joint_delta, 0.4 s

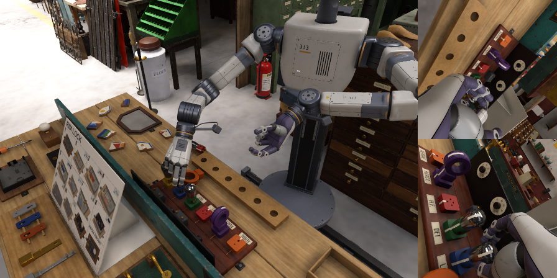R joints 49 33 -35 81 38 -61 -3, 722 -260 89, 26 -14 -96, 89 41 18, 28, tips 14 26 124, 24 68 125, 7 70 125, -10 43 56, -22 41 51. L joints 91 29 -101 115 17 -56 -101, 606 -39 242, 80 -55 25, -28 3 96, 45, tips 15 -17 124, 24 -76 125, 7 -77 126, -10 -40 66, -21 -39 59. Torso joints 707. Base. Camera 1260 206 794, -67 -42 -61, -49 87 -6

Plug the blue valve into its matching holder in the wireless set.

R497497497490500501499485t506541480i497478492m499477490r500500500l500500500 L501498500494504504498501t500501500i500500500r500500500l500500500 T499 B500500500
